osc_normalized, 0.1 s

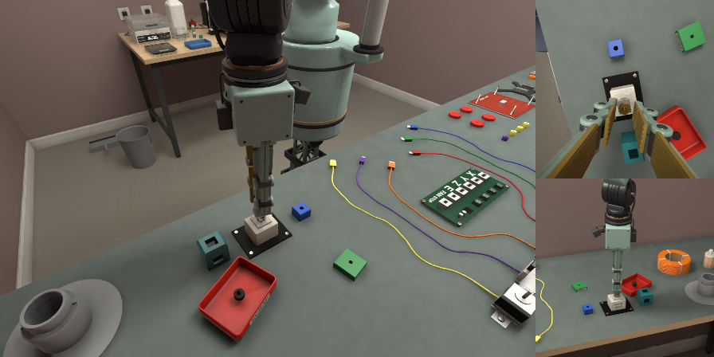R 519 437 112, 0 0 -100, 34 94 0, 29. Camera 718 767 487, -42 -64 -64, -83 56 -1

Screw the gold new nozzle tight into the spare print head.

[0.000, 0.000, 0.000, 0.000, 0.000, 0.246, 0.67]
